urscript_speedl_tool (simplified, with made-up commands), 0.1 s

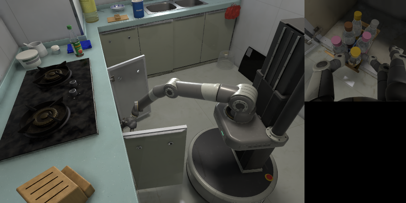R -318 1180 878, -50 72 -48, -71 -2 70, 34, tips 0 -29 176, 30 102 173, 0 28 178, -30 99 174. Base. Camera 1480, -5 68 73, 100 8 0

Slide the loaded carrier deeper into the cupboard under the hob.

speedl(in_tool([0.000, 0.000, 0.000, 0.00, 0.00, 0.00]), a=5)
rq_move(190)
set_thumb([0.000, 0.000, 0.000])
set_index([0.000, 0.030, -0.022])
set_middle([0.000, 0.000, 0.000])
set_ring([0.000, 0.029, -0.019])
set_base([0.000, 0.000, 0.00])
